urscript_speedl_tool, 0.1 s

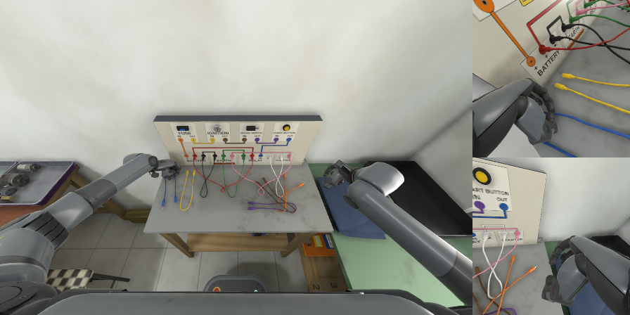R 352 531 346, -35 93 12, 56 11 82, 11, tips 18 27 107, 26 65 109, 6 44 75, -13 40 67. L -328 693 475, 9 99 -10, -49 -4 -87, 0, tips 18 -38 107, 24 -52 108, 6 -45 63, -14 -43 57. Base. Head 0 49. Camera 698, 0 75 66, 100 0 0

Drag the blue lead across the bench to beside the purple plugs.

speedl(in_tool([0.000, 0.000, 0.000, 0.00, 0.00, 0.00]), a=5) # right
rq_move(226) # right
set_thumb([0.000, 0.000, 0.000]) # right
set_index([0.000, 0.000, 0.000]) # right
set_middle([0.000, 0.000, 0.000]) # right
set_ring([0.000, 0.000, 0.000]) # right
speedl(in_tool([0.030, 0.034, -0.139, 0.00, 0.00, 0.00]), a=5) # left
rq_move(255) # left
set_thumb([0.000, 0.018, 0.014]) # left
set_index([0.000, 0.000, 0.000]) # left
set_middle([0.000, 0.000, 0.000]) # left
set_ring([0.000, 0.000, 0.000]) # left
set_base([0.000, 0.000, 0.00])
set_head([0.00, 0.00])
